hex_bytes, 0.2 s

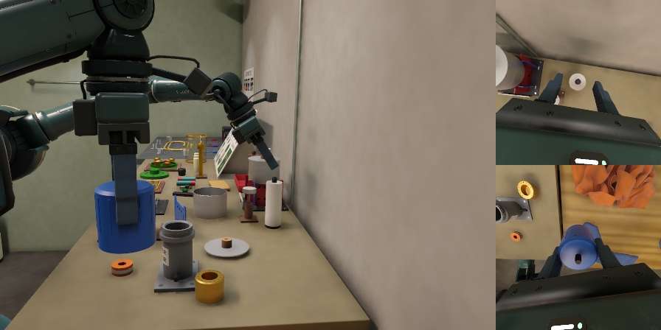R -135 126 402, 0 100 0, 37 0 -93, 61. L 61 171 907, 54 84 3, 5 0 -100, 58. Base. Camera 1181, 0 20 98, 100 -2 0

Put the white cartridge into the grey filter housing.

80080080080080080088A7D783B86F7B27CC870794800800800
